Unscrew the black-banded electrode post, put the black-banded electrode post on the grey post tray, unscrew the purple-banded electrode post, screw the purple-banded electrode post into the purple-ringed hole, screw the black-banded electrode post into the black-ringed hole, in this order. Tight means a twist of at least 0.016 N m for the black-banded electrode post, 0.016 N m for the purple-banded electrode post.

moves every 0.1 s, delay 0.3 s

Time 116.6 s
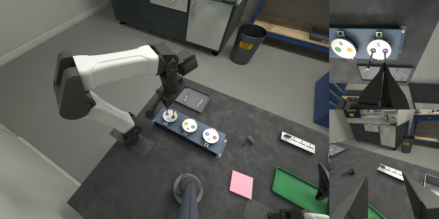C556 R637628284495528596599491508075 L504633341510596526411497545004

L497500497500438499500
L497500497500441499500
L498500498500459500500
L499500499500481500500
L499500499
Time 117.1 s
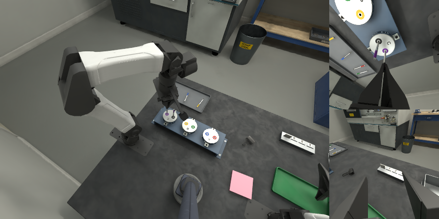C556 R637628284495528596599491508075 L503633340487596525410499456004

hold
L499500499500500500510
hold
hold
hold
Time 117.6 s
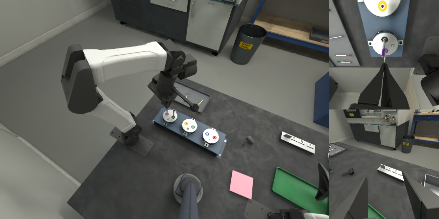C556 R637628284495528596599491508075 L503633340482596521425500434004

L500500500500504501500
L500500501500523501500
L501500502500545501500
L502500503500559501500
L502500503500562501500
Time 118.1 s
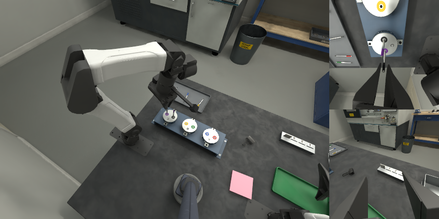C556 R637628284495528596599491508075 L503633340485596524414499449014

L503500502499564501500
L503500501499563501500
L503500500500563500500
L503500500500563500500
L503500499499563501500
